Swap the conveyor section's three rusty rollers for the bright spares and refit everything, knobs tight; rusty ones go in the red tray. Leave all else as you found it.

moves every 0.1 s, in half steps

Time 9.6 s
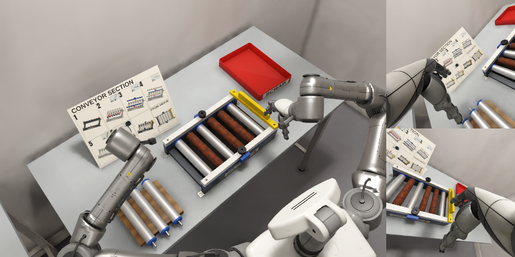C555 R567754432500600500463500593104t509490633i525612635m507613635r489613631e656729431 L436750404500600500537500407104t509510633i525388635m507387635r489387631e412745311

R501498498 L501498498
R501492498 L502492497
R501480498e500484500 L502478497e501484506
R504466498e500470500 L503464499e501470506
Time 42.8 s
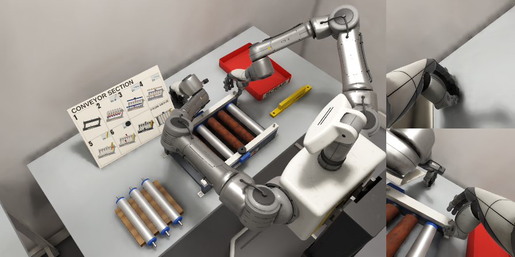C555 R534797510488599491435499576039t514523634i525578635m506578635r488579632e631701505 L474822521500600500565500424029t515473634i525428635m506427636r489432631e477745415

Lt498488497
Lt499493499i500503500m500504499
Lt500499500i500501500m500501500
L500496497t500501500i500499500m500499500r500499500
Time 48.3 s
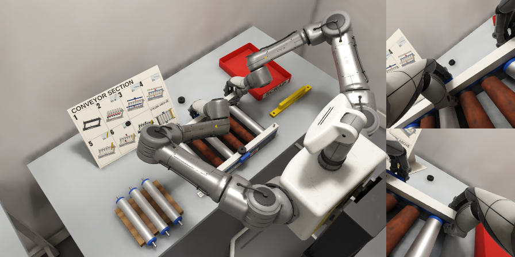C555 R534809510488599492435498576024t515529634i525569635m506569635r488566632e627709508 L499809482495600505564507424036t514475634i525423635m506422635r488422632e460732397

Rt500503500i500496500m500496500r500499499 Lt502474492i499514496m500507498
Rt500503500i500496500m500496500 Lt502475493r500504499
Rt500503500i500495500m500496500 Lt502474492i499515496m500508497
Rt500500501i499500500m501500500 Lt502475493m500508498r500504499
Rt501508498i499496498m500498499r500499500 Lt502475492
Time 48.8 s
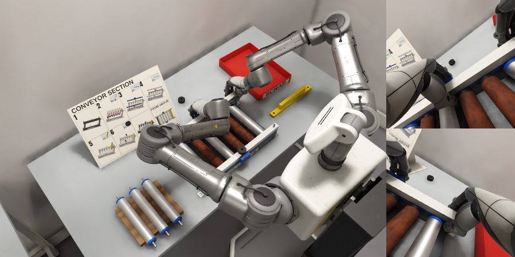C555 R534808510488599492435498576019t515530634i525566636m506566636r488566631e627709508 L499809482495600505564507424034t515473634i525424635m507423635r489423631e460732397

Rt502518495i498491497m500496498r500498499 Lt502474492
Rt502525491i498486495m499493497r500497499 Lt502474492
Rt502523492r500496499 Lt502474492
R500494497t502524492i499486495m500492497 L500494497t502474492
R500488497t502524492 L500486497t502474492
R500482497t502524492 L502480499t502474493
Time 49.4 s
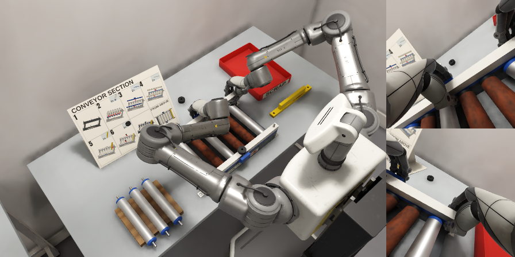C555 R534808510488599492435498576016t516532634i525565635m507565635r488565631e627709508 L499808482495600505564507424034t515474634i525424635m507424635r489423631e460731396

R500478497t502524492 L502476499t502474492
R500482497t502524491 L502478499t502474492
R502490496t502524491 Lt502474492
Rt502524491 L500492497t502474492
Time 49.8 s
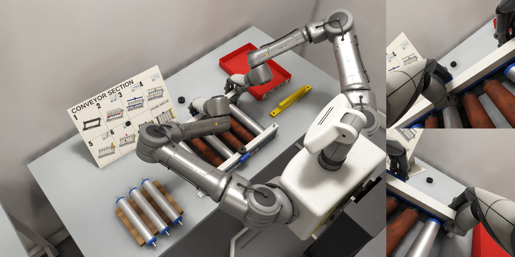C555 R534805510488599493435498576016t516532634i525565635m507565635r488565631e628707507 L499805482495600505564507424034t515474634i525424635m507424635r489423631e460729396

Rt502524492 Lt502474492
Rt502524492 Lt502474492i498514497
Rt502524492 Lt502474492
Rt502524492 Lt502474492
R500494497t502524492 L500490497t502474492
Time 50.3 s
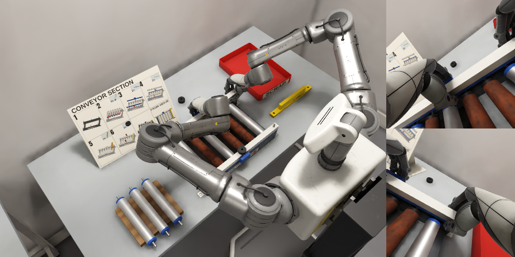C555 R534805510488599492435498576016t516532634i525565635m507565635r488565631e628707507 L499805482495600505564507424034t515474634i525424635m507424635r489423631e460729396

R500484497t502524492 L500482497t502474492
R500476497t502524492 L500474497t502474492
R502474496t502524491 L500472497t502474492
R502480496t502524491 L500476497t502474492
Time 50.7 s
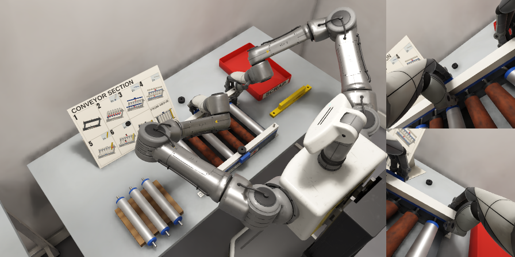C555 R534800510488599493435498576016t516532634i525565635m507565635r488565631e630704506 L499801482495600506564507424034t515474634i525424635m507424635r489423631e460727395

R500488497t502524492 L500484497t501474492
Rt502524492m499492497 Lt501474492
Rt502524492 Lt501474492
Rt502524492 Lt501474492
Rt502524492 Lt501474492
Rt502524492 Lt501474492
R500494497t502525492 L500492497t501474492
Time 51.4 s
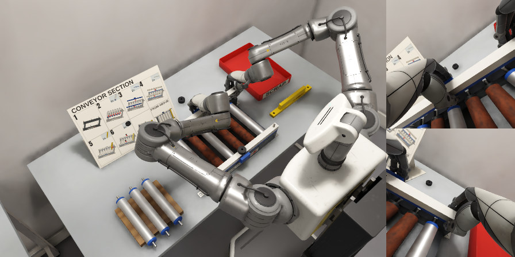C555 R534800510488599492435498576016t516532634i525565635m506565635r488565631e630704506 L499800482495600505564507424034t515474634i525424635m507424635r489423631e460726395

R502486496t502525492r501497499 L500484497t501474492e504486502
R502478496t502525491e498484494 L500476497t501474492
R502472496t502524491e498482494 L502470496t501474492
R500472497t502524491 L500468497t501474492
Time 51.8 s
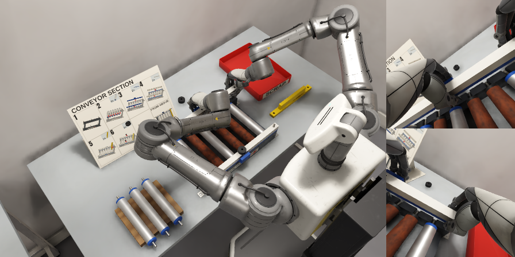C555 R534796510488599492435498576016t516532634i525565635m506565635r489565631e631701505 L499796482495600506564507424034t515474634i525424635m507424635r489423631e460722395

R500476497t502524491 L500472497t501474492r501504499
R500482497t502524491 L502478499t501474492
R500490497t502524491 Lt501474492
R500494497t502524491 Lt501474492
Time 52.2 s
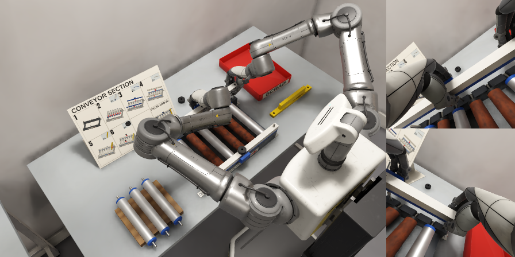C555 R534792510488599493435498576016t516532634i525565635m506565635r489565631e632699505 L499792482495600505564507424034t515474634i525424635m507424635r489423631e460720394

Rt502524492 Lt501474492
Rt502524492 Lt501474492
Rt502524492 L500494497t501474492
Rt502525491 Lt501474492
Rt501514496i499493498m500496498r500498500 L500496497t501474492
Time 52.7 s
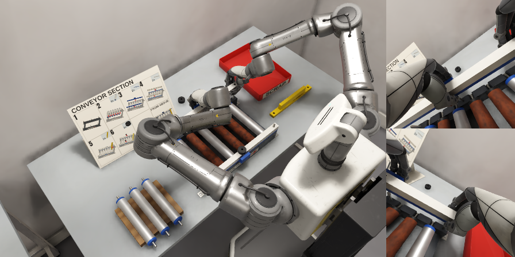C555 R534792510488599492435498576017t516532634i525565635m506565635r489565631e632699504 L499792482495600505564507424034t515474634i525424635m507424635r489423631e460720394

Rt500501500i500499500m500499500r500499500 Lt501474492
Rt500499500i500501500m500501500r500501500 Lt501474492
Lt501474492
Rt500500499i500501500m500501500r500502500 Lt501474492
Ri500501500m500501500r500502500 Lt501474492
Rt499496500i500505500m500505500r500505500 Lt501474492
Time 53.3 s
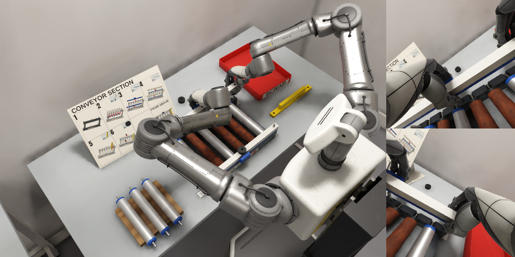C555 R534792510488599492435498576021t515530634i526567635m506567635r489567631e632699504 L499792482495600506564507424034t515474634i525424635m507424635r489423631e460720394

Rt499492500i500510500m500510500r500510500 Lt501474492
Rt499491501i500511500m500511500r500511500 Lt501474492
Rt499495500i499508500 Lt501474492
Rt500499500 Lt501474492
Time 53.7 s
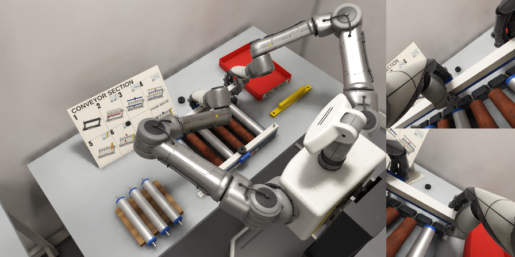C555 R534792510488599492435498576040t514521634i525578635m506578635r489579631e632699504 L499792482495600506564507424034t515474634i525424635m507424635r489423631e460720394

Rt500501500 Lt501474492
R500496497 Lt501474492
Lt501474492
R500490497 Lt501474492
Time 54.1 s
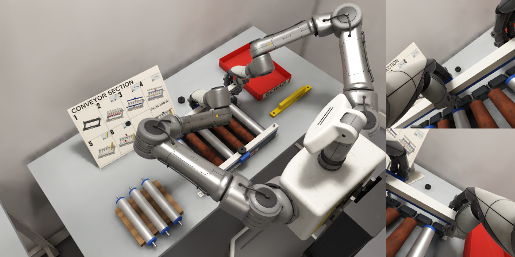C555 R534792510488599492435498576041t514522634i525579635m506579635r489580631e632699504 L499792482495600506564507424034t515474634i525424635m507424635r489423631e460720394

R500476497 Lt501474492
R505460496502504499500 Lt501474492
R512444493502510499500 Lt501474492
R531436488502526499500 L501494504500498500500t501474492
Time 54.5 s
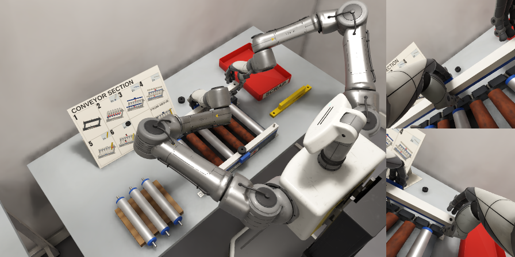C555 R535784510488599494438498578041t514522634i525579635m506579635r489580631e634695503 L499792482495600505564507424034t515474634i525424635m507424635r489423631e460720394

R562438481501554494500e514452476 L501494517500494500500t501474492
R586448477501576492500e502448473 L505496542500490500500t501474492
R595466475502586490500e487458477 L506496572500484500500t501474492
R596484479501586489500e477470485 L508496596499478498500t501474492
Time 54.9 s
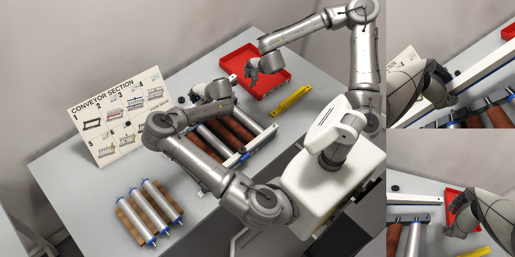C555 R551774506489599500482498598041t514522634i525579635m506579635r489580631e638685498 L499792491495600505570507429034t515474634i525424635m507424635r489423631e465721402

R596500479497586487500e473482491 L508496609499474498500t501474492
R595508478497586487500 L508506609500474500500t500474492
R592518477497582487500 L507526595503478500500t500474492
R576520480497570490500 L505548567503484500500t500474492r499503499
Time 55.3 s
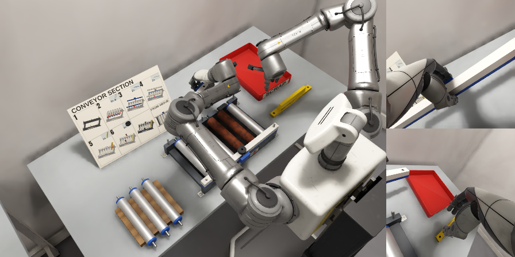C555 R572775503497600502542500591041t514522634i525579635m506579635r489580631e635683497 L501795514496600502582504442034t515474634i525424635m507424635r489423631e482727419

R553516486497548493500 L502562534503490500500t500474492e543552535
R530510489498528494500 L500566510t500474492e524546517
R514504492499514496500e494508502 L499566498t500474492i499514496e515548509
R505502493e497508500 L499566496t500474492e512550506
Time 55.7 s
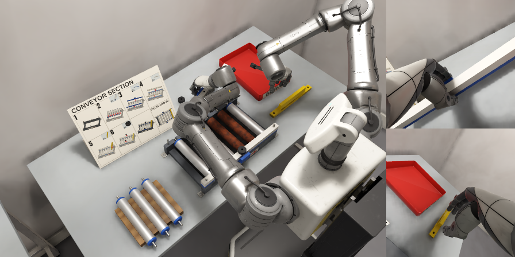C555 R580778501500600501564499577041t514522634i525579635m506579635r489580631e634685498 L501812519496600502584504446034t515474634i525424635m507424635r488423631e488737424

Re496502501 L500558497t500474492e514544504
L502548496t500474492e512538506
L501534494t500474492e511528507
L499518496t500474492
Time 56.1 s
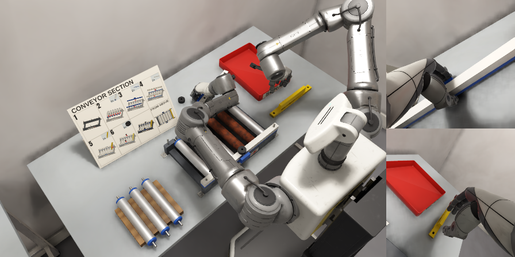C555 R580779501501600500564499577041t514522634i525579635m506579635r489580631e634685498 L501822519496600503584505446034t515474634i525424635m507424635r488423631e490744425

L499504496t500474492
Lt500474492i499514497
Lt500474492
Lt500474492r501503500
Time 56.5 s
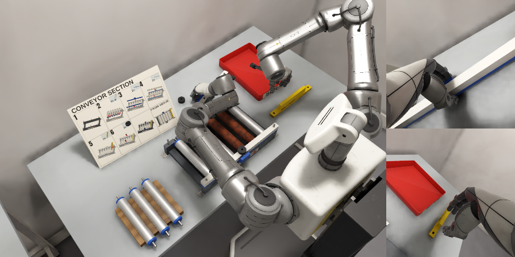C555 R580778501501600500564499577041t514522634i525579635m506579635r489580631e634685498 L501822519496600503584505446034t515474634i525424636m507424635r488423631e490744425

Lt500475492e502518499
L500498497t500475492e499548493
Lt500475492r500504499e500564490
Lt500475492r500505499e504568489
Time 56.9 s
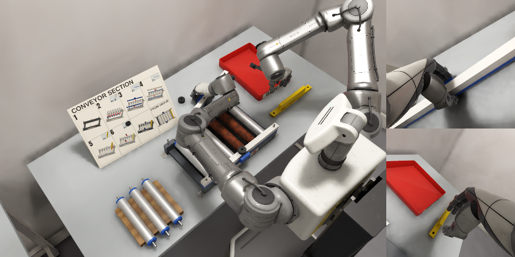C555 R580778501501600500564499577041t514522634i525579635m506579635r489580631e634685498 L501822519496600503584505446034t515474634i525424636m507424635r489423631e489752423

Lt500475492e510570490
R495500494 L500500497t500484496i499509498m499505498r500503499e514562492
R482506484500502500500 Lt500497500i500501500m500501500r500501500e512536496
R461514470502504499500 Lt500501500i500499500m500499500r500499500
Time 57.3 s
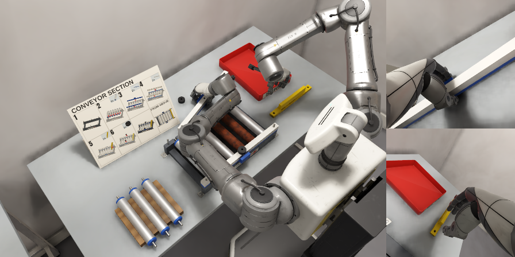C555 R577779499501600500564499576041t514522634i525579635m506579635r489580631e631685498 L501822519496600503584505446035t514475634i525423636m507423636r489423631e490763420

R431526453505508496500 L499498496r500499500
R410536439506510495500 L499492496t500501500i500499500m500499500r500498500
R399538432506512495500e347530479 L497480497t500501500m500499500
R400538429505512496500e353536467 L499460496t500503500i500497500m500497500r500497500
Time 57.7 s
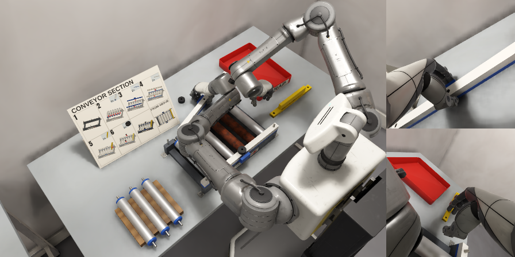C555 R561786489505600504569494572041t514522634i525579635m506579635r489580631e603689496 L501821519496600503584505446039t514476634i525422636m507422636r489421631e490762420

R412534435505510496500 L498442488501504502500i500498500m500498500r500498500
R449520459 L499442486r500499500e482484494
R483506485 L500464490m500501500e494494499
Le503502500
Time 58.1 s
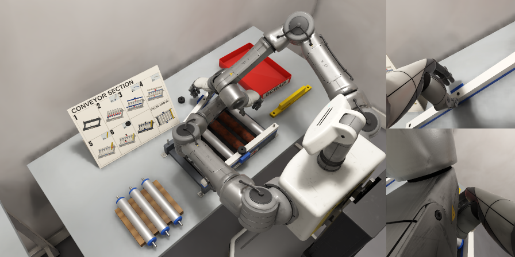C555 R548791480507600506572490568041t514522634i525579635m506579635r489580631e586695491 L500811517496600504583506445043t514478634i526420636m507420636r489419631e486759419

hold
Li499501500
R500498497
hold
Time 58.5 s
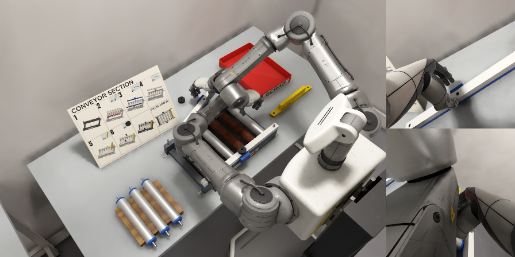C555 R549791480506600506572491569041t514522634i525579635m506579635r489580631e587694491 L500811517496600503583505445042t514478634i525421636m507420636r489419631e486759419

R514492499
R534486501500498500500
R565478504500494500500
R589470506500492500500 L500496497500502500500
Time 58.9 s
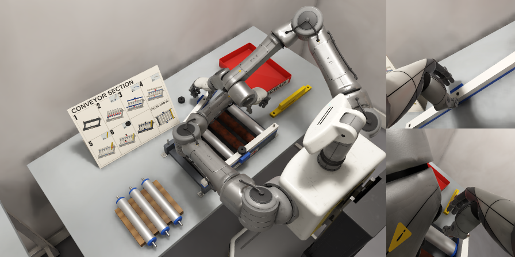C555 R558788481506600506570492571041t514522634i525579635m506579635r489580631e593691493 L500811517496600503583505444042t514478634i525421636m507421636r489419631e486759419

R583472505500492500500 L497486487500506500500
R561478502500494500500 L494474474500510500500
R530488499 L481454451500518500500
L472432427499528498500
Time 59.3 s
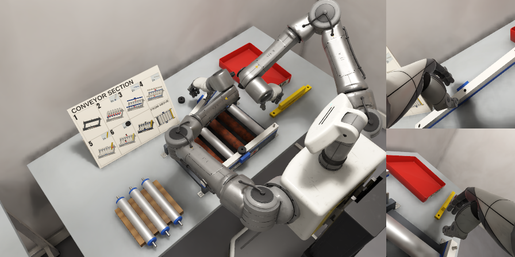C555 R569785482505600506568492573041t514522634i525579635m506579635r489580631e606687495 L498804510496600504577506436042t514478634i525421636m507421636r489419631e479757414

L464420411499534498500e407460419
R499498496 L464418404499536498500t500499500e410452410
L461422400497540500500
L456428400497542500500
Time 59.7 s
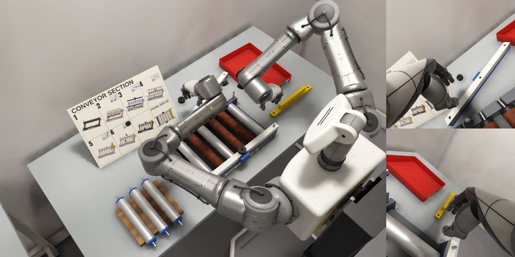C555 R569785482505600506568492573041t514522634i525579635m506579635r489580631e606687495 L490787490496600505556506417041t514478634i525421636m507421636r489419631e460748394

L447442396499544498500
L439452392499544498500
L431470391496546498500e450462355
Re495498497 L428484391496548498500e464460347
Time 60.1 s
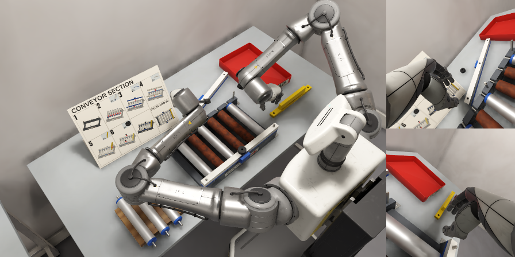C555 R569785482506600506568492573041t514522634i525579635m506579635r489580631e606687495 L477779468498600505526505403041t514478634i525421636m507421636r489419631e446741365

L438492388499548498500e477464347
L449494382499548498500e491458348
R491504495 L467500375499548498500e506452357
R473506491502502499500 L483500373499548498500
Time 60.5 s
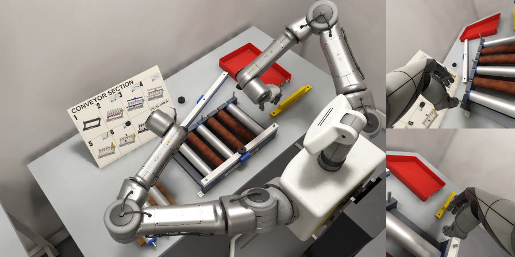C555 R568785481505600506568492573041t514522634i525579635m506579635r489580631e605687495 L468779446500600505495505400041t514478634i525421636m507421636r489419631e444732333

R444514481502506499500 L490508372499548498500
R416524472502510499500 L490520375499546498500
R397530467503512497500 L486536378499546498500
R390532465503512497500 L480548383497544497500
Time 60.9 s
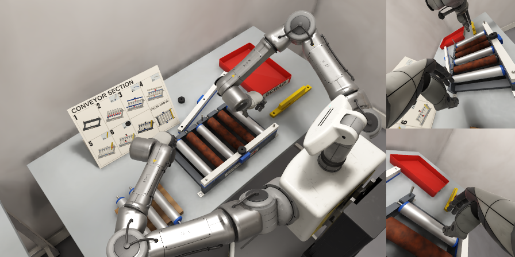C555 R548790475509599508573488567041t514522634i525579635m506579635r489580631e586693490 L465785417501600506457506410041t514478634i525421636m507421636r489419631e451722308

R408544469502510499500 L478558389496544498500
R436558477501506502500 L476564394497542500500
R468556489e455542482 L477568401497540500500
R492544496 L476568406497538500500
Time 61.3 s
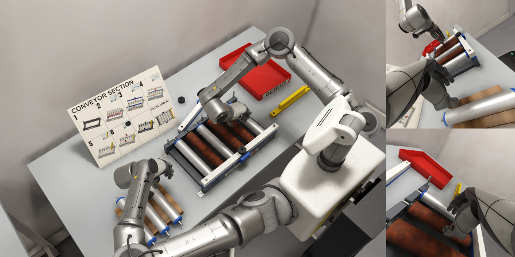C555 R536801471510599508576487564041t514522634i525579635m506579635r489580631e571704484 L460799395503600504432505426041t514478634i525421636m507421636r489419631e457719297

R503526500500500503500 L481556428497530500500
R503510500 L485536453499518498500
L493518475499510498500
R503500500 L498506488
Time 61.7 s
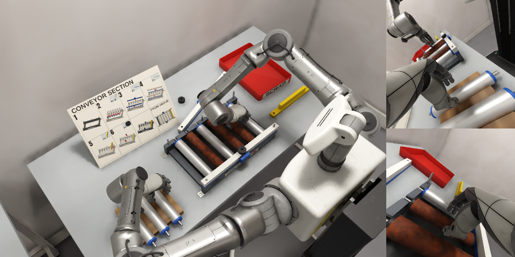C555 R536804471509599508576488564041t514522634i525579635m506579635r489580631e570706484 L457806386504600504424506435041t514478634i525421636m507421636r489419631e458720295

hold
L503498500498500501500
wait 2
L502498499
hold
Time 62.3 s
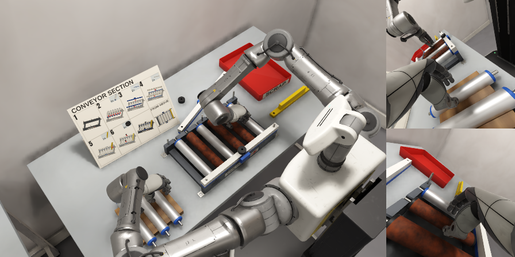C555 R536804472509599508576488564041t514522634i525579635m506579635r489580631e570706484 L457806386504600503424505436041t514478634i525421636m507421636r489419631e457721295

hold
R506498501
L503498500
hold
hold
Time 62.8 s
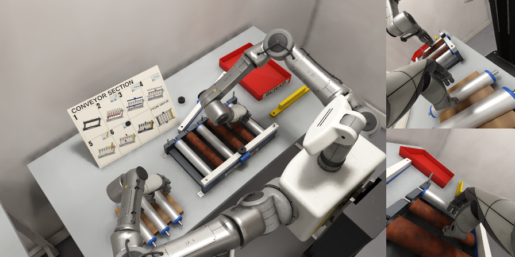C555 R536804472509599508576488564041t514522634i525579635m506579635r489580631e570706484 L457806386504600503424505436041t514478634i525421636m507421636r489419631e457721295

R504508502 L506516501
R505520503 L508534501
R505528503 L507540499
R504530502 L504536499
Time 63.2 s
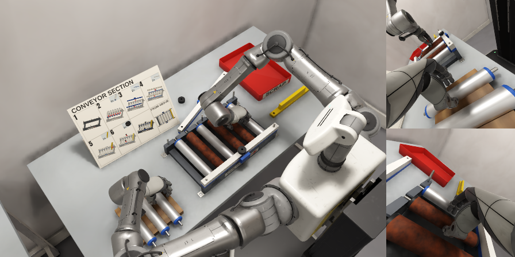C555 R537808472509599508576488564041t514522634i525579635m506579635r489580631e569709484 L457812386504600503424505436041t514478634i525421636m507421636r489419631e456724296

R504526499 L503520500
R504522499 L504506499
R504514499 L504500499
Rt500501500m500504501 Lt500501500
